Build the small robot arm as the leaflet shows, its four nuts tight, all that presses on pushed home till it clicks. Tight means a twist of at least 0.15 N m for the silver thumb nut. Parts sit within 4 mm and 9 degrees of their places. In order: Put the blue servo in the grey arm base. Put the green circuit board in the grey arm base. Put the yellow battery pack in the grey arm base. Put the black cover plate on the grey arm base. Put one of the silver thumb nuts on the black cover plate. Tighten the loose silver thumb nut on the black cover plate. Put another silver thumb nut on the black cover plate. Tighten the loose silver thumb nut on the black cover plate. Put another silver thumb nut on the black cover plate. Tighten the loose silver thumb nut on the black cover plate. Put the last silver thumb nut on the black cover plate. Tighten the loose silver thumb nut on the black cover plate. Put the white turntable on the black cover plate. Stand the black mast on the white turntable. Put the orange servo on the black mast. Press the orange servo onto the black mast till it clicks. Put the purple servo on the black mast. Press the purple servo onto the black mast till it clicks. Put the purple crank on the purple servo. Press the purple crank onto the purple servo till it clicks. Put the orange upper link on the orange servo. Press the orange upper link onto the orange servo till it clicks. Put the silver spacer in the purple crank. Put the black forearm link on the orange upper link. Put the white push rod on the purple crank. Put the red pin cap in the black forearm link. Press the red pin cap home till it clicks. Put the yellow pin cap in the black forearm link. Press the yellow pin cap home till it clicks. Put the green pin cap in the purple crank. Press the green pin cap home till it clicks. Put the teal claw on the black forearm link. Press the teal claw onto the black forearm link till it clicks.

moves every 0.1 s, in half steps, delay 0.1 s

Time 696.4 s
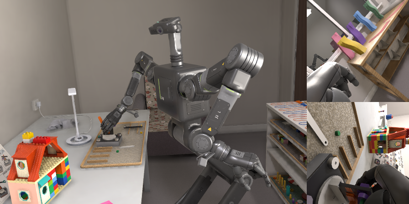C515 R417657686433574508489501401032t515522624i520570626m504570626r488564622l473565609e479558744 L577638469544589492423542548035t515488624i515419625m507456574r490459566l478461560e573538496

R500502500500500508500
hold
hold
hold
R500502500500502506500
R501502501500502511500
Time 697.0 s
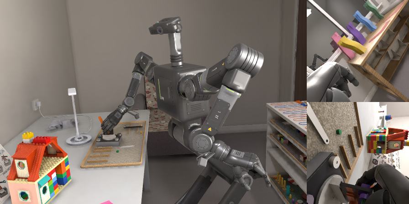C515 R417657686429570508489501401032t515522624i520569626m504570626r488564622l473565609e478559744 L577638469544589492423542548035t515488624i515419625m507456574r490459566l478461560e573538496

R501504501500502514500
R503504500500502514500t503508499i500495499m499496499
R503506500502502516500
R503506500500502514500
R501506499499502510500
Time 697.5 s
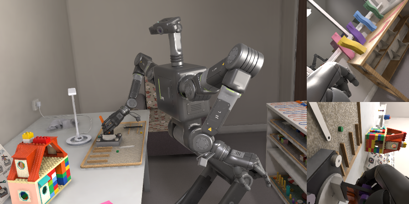C515 R417656686423563509489501401032t515522624i521570626m503569625r488564622l473565609e477560744 L577638469544589492423542548035t515488624i515419625m507456574r490459566l478461560e573538496

Rt504508498m501498499
R500506500
hold
hold
Rm500498500
R497500500500500500500
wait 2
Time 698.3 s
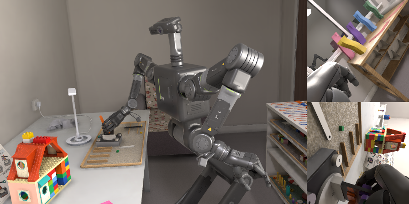C515 R417656686421561509489502401032t515522624i521570625m504569625r488564622l473565609e477560744 L577638469544589492423542548035t515488624i515419625m507456574r490459566l478461560e573538496

Rt502508499
hold
Rt501508499
R500502500499502499500
R497502500498500493500
R496500502498500484500
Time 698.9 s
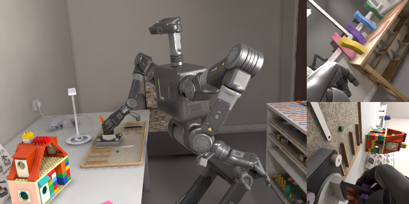C515 R417656686422562509489502401032t515522624i521570626m504569626r488564622l473565609e477560744 L577638469544589492423542548035t515488624i515419625m507456574r490459566l478461560e573538496

R496500502498500487500
R497500500498502493500
Ri500494499
hold
hold
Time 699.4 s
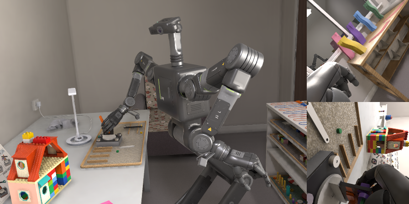C515 R417656686427568509489501401032t516523624i521570626m504569626r488564622l473565609e478558744 L577638469544589492423542548035t515488624i515419625m507456574r490459566l478461560e573538496

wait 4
R497500500500500492500
R497498500500500483500
R497498500500500480500
R497498500500498480500
R497500500500498480500
